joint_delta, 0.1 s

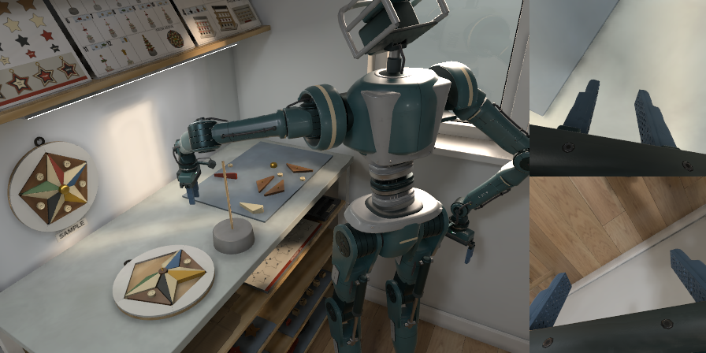R joints -43 38 -22 90 -163 36 -81, 39 -334 632, 0 2 -100, 95 33 1, 110. L joints 80 78 -107 75 95 -63 60, 400 567 922, 0 1 -100, -89 45 0, 41. Torso joints 510. Base. Camera -926 670 1700, 84 -24 -48, -32 -95 -8

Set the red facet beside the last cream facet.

R503501498498505500498500 L500498500499499498502500 B504497496
